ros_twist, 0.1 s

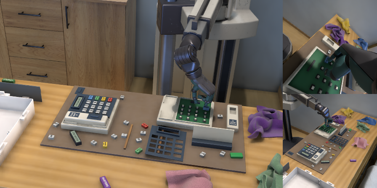R 563 -160 75, -4 -13 -99, 32 94 -14, 10, tips 15 28 121, 15 68 123, 6 36 86, -9 31 78, -18 32 70. Base. Camera 1940 -592 1025, -83 11 -54, 11 99 3

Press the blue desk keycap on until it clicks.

twist: {linear: {x: 0.000, y: 0.000, z: 0.000}, angular: {x: -0.04, y: 0.02, z: 0.00}}
gripper: {position: 0.000}
thumb: {thumb_x: -0.003, thumb_y: -0.039, thumb_z: 0.013}
index: {index_x: -0.003, index_y: 0.048, index_z: 0.009}
middle: {middle_x: 0.000, middle_y: 0.008, middle_z: 0.017}
ring: {ring_x: 0.000, ring_y: 0.004, ring_z: 0.021}
little: {little_x: -0.003, little_y: 0.008, little_z: 0.020}
cmd_vel: {linear: {x: 0.000, y: 0.000}, angular: {z: 0.00}}
